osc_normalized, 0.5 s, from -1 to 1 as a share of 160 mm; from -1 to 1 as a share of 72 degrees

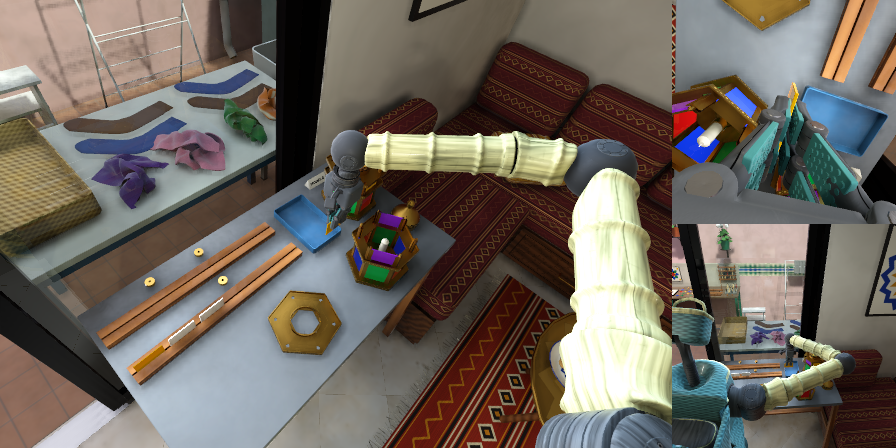R 692 -392 211, 0 0 -100, 99 13 0, 2. Base. Camera 278 83 948, 42 -48 -77, -63 -76 13

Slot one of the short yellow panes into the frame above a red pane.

[-0.117, -0.561, 0.070, -0.002, -0.003, -0.006, 1.00, 0.000, 0.000, 0.000]
